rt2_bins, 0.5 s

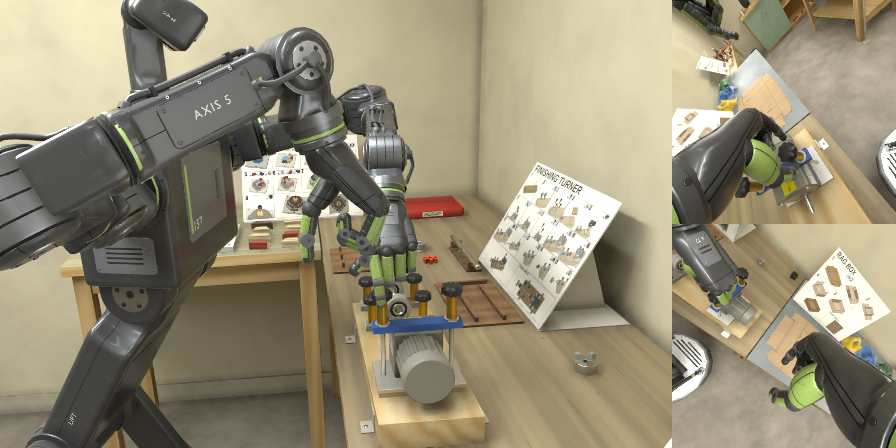R 385 -302 1169, -33 -10 -94, 90 27 -34, 26, tips 15 18 124, 15 75 126, 7 44 74, -10 40 66, -22 39 60. L 410 -81 1032, 0 0 -100, -16 99 0, 26, tips 16 -18 124, 15 -75 125, 6 -44 72, -10 -41 64, -22 -39 57. Base. Camera 520 -924 1407, -20 94 -29, 98 19 -5

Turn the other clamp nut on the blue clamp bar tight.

0 128 128 128 128 128 128 185 128 128 128 128 128 128 128 128 128 128 128 128 128 128 128 128 128 147 128 128 128 185 128 128 128 128 128 128 128 128 129 128 128 128 128 128 130 128 128 128
